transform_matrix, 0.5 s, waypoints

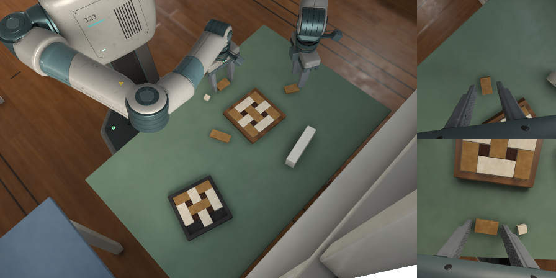R 317 246 18, 0 0 -100, 10 -99 0, 65. L 485 448 74, 1 0 -100, 94 -34 1, 45. Base. Camera 951 -109 1096, -40 16 -90, 54 84 -8
right matrix: 0.995 0.102 0.003 0.317 0.102 -0.995 0.000 0.246 0.003 0.001 -1.000 0.018; gripper: 0.065
left matrix: 0.336 0.942 0.008 0.485 0.942 -0.336 0.000 0.448 0.003 0.008 -1.000 0.074; gripper: 0.045
base: 0.000 0.000 0.000

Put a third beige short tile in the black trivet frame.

right matrix: 0.995 0.102 0.002 0.320 0.102 -0.995 0.000 0.244 0.002 0.000 -1.000 0.034; gripper: 0.042
